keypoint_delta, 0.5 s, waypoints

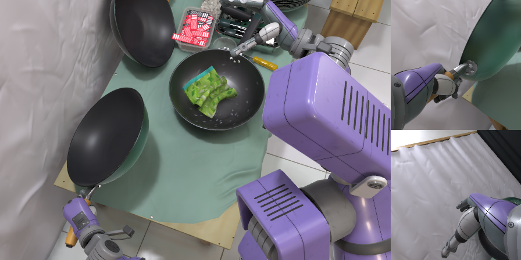R 75 649 564, -98 12 -13, -16 -33 93, 96, tips 15 -12 123, 21 106 124, 4 106 125, -13 107 122. L -321 1096 305, -27 86 44, 58 51 -64, 0, tips 39 -77 91, 19 -32 96, 6 -29 72, -8 -30 71. Camera 1561, 0 90 44, 100 0 0

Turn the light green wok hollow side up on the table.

R500500500 L503518489474484515477479513t498489486i499503497m500500500r500501500
